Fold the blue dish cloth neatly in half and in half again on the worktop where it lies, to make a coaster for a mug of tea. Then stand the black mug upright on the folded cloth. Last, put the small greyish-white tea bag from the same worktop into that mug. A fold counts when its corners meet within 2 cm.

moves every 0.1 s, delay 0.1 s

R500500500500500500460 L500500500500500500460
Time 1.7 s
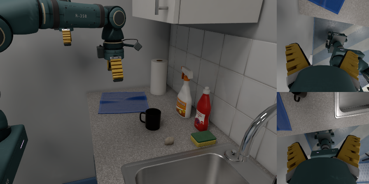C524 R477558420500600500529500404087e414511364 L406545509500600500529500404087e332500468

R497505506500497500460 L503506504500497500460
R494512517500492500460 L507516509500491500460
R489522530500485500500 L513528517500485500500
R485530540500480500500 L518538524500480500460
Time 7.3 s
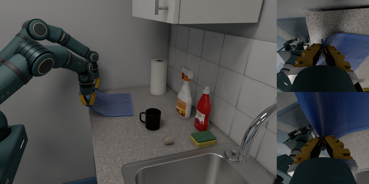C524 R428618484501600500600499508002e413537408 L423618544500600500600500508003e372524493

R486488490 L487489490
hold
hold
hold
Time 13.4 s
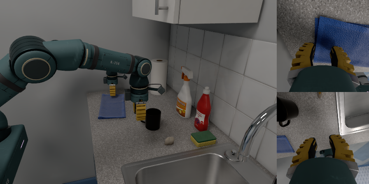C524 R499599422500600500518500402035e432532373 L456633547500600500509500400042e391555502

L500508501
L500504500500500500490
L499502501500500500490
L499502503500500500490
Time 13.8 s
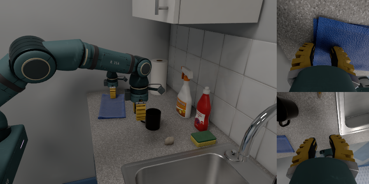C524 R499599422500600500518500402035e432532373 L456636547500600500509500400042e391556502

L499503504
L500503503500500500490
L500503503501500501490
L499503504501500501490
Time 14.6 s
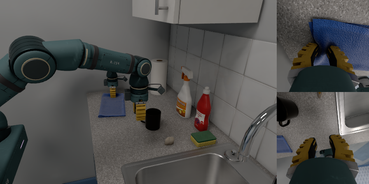C524 R499599422500600500518500402035e432532373 L455636549500600500509500400018e391558503

L500503501501500500491
L500502501500500500491
L500503501500500501492
L500503500500500500494
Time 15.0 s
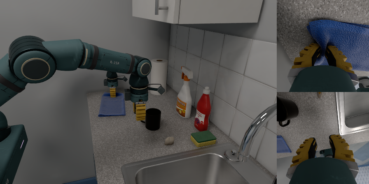C524 R499599422500600500518500402035e432532373 L455636549500600500509500400012e391558503

L500502500501500500494
L500502500500500500494
hold
hold
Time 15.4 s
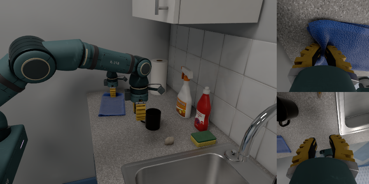C524 R499599422500600500518500402035e432532373 L455636549500600500509500400008e391558503

L500493500
L500484499
L500477495501500500490
L500473490
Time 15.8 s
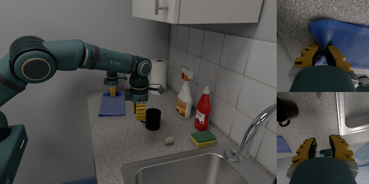C524 R499599422500600500518500402035e432532373 L456632549500600500509500400008e390554502

L501470486
L502469483
L502472484
L502477486
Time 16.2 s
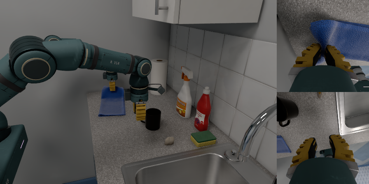C524 R499599422500600500518500402035e432532374 L456620542500600500509500400005e388544498

L501488492
hold
L500500500
hold
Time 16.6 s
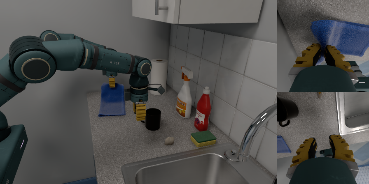C524 R499599422500600500518500402035e432532373 L456615540500600500509500400005e387542497

hold
hold
hold
L503498487505500501500
L506496474511501501500
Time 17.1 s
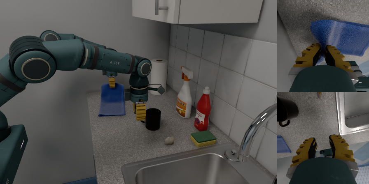C524 R499599422500600500518500402035e432532373 L456615539500600501509501400005e388540495

L508495464515502501500
L507496462517501501500
L507500462517501501500
L506504463517501501500
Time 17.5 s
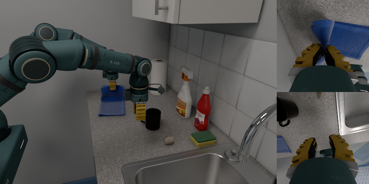C524 R499599422500600500518500402035e432532374 L460613524499597523508523403005e390529483

L505509463517500502500
L503512466517500502500
L502515468516500501500e517499470
L502516472514500501500e517502473
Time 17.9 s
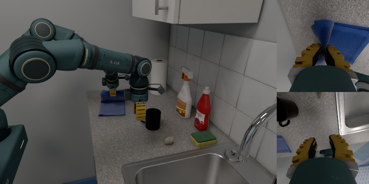C524 R499599422500600500518500402035e432532374 L461618510497589546506546411005e396526469

L502516477511500501500
L502516480508500501500
L501517483506500500500
L500515486505500500540
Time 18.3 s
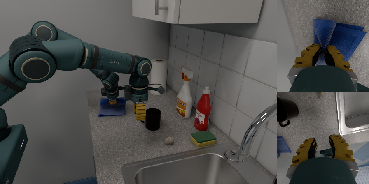C524 R499599422500600500518500402035e432531373 L462624500496581559505559419005e403528460

L500509491
hold
L500500500
hold
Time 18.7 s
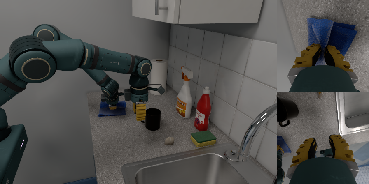C524 R499599422500600500518500402035e432531373 L462628497496579561505561421012e405530458

hold
hold
hold
hold
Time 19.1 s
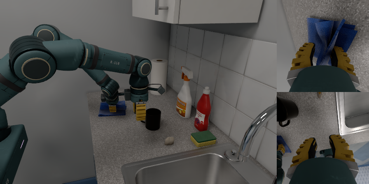C524 R499599422500600500518500402035e432531373 L462628497496579561505561421042e405530458

hold
hold
hold
hold
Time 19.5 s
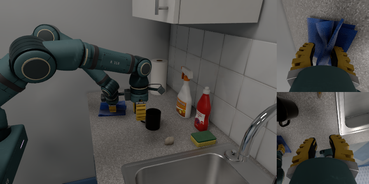C524 R499599422500600500518500402035e432531373 L462628497496579561505561421042e405530458

R504500489 L501497490
R509500477 L501493481
R514500463 L502488475499500500500
R517500456 L502484478496500500500
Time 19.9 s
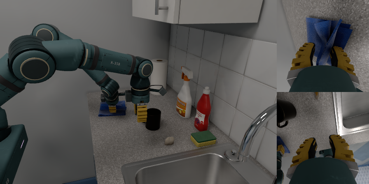C524 R501599416500600500519500402035e433531369 L463626492496579561506561421042e404528455

R519500454 L501475483488500500500
R518500456 L500468486482500499500
R514499465 L500467490482500499500
R509500474 L501473492485500499500
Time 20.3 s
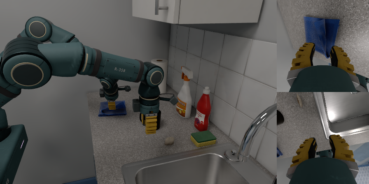C524 R509599397500600500518500402035e435531360 L463615484497589546506546411042e395520461

R505501486 L501485496491500499500
hold
hold
hold
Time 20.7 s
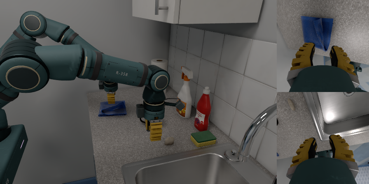C524 R511599392500600500518500402035e435531358 L463609483498593536506536407042e392519463

hold
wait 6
L503502515498500500491
L505504531496500500500
R501500501 L507506544495500500500
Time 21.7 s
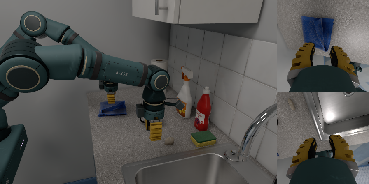C524 R511599392500600500518500402035e435531358 L464610487498594534506535406042e393521467

L508507549495500500500
L508509551494500500500
L507512547494500499500
L505521537
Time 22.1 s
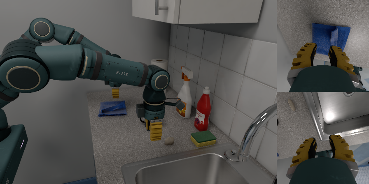C524 R511599392500600500518500402035e435531358 L467613507498596526506527404034e395529477

L503529522
R500500499 L502531505500500500500
L502527491
L501517480
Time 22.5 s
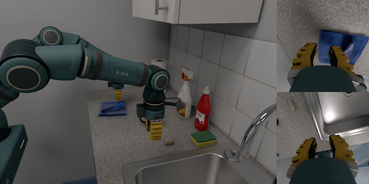C524 R511599392500600500518500402035e435531358 L468625514498597524507524403034e399537480

L501507474
L502502471
L502502472
L502502471
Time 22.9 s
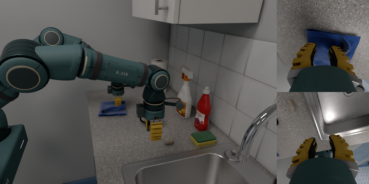C524 R511599392500600500518500402035e435531358 L469628503498597524507524403034e401535475

L502500472
L503496472
L504492472
L506482473
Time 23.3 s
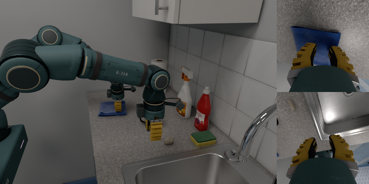C524 R511599392500600500518500402035e435531358 L470627491498597525507525403034e402532469

L509472475
L509469478
L508473482
L505485490
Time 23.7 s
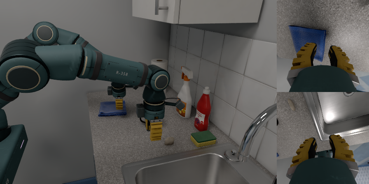C524 R511599392500600500518500402035e435531358 L474616481498597525507525403034e401528465

hold
L500500500
hold
L502499498500501500500
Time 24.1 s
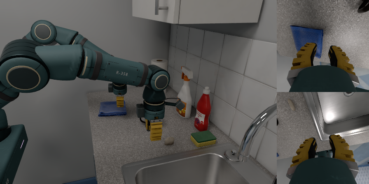C524 R511599392500600500518500402035e435531358 L475614480498597524507524403034e401527464

L512495491500506499500
L524490482499512499500
L536486473499518498500
L543486468500522498500
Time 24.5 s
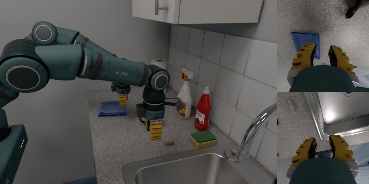C524 R511599392500600500518500402035e435531358 L484610473504597523491523403034e404530461

Re502502497 L543491468500520498500
L542497469500517498500
L539504471500514498500
L535508473500511498500
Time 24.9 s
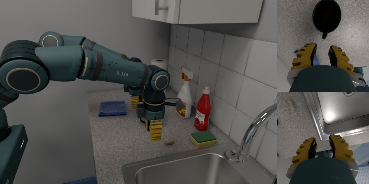C524 R511599392500600500518500402035e436532357 L502608459512597521467524409034e414541454

L530510478500508499500
L525510481500507499500
L515507489
hold
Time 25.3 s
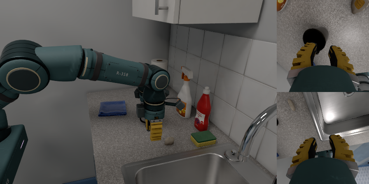C524 R511599392500600500518500402035e436532358 L512612452515597520458524412034e421554447

hold
hold
L500511502
L500522503
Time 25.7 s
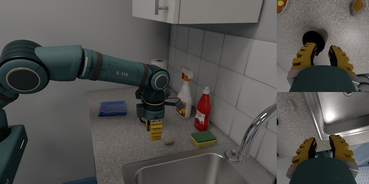C524 R511599392500600500518500402035e436532358 L512613452515597520459524412034e421554448

L500527503
L500522500
L499513498
L499504499
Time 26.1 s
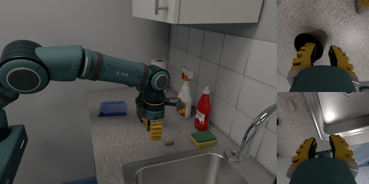C524 R511599392500600500518500402035e436532358 L512622452515597520459524412034e422557448

hold
L500500500500500500466
hold
hold
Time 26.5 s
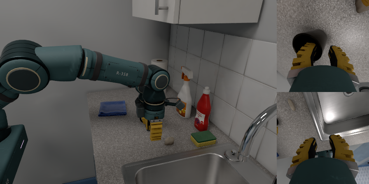C524 R511599392500600500518500402035e436532358 L512622452515597520459524412029e422557448

hold
hold
hold
hold
